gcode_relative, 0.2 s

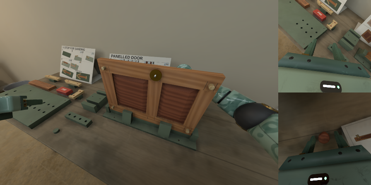R 646 -215 27, 0 -1 -100, 37 93 -1, 62. L 490 442 173, 78 17 -61, 21 -98 0, 52. Base. Head 0 36. Camera 212 0 428, 81 0 -59, 0 -100 0

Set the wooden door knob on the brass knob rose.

T1 G91 G1 X0.7 Y-0.7 Z-1.4 A0.0 B-0.2 C0.0 S26.2
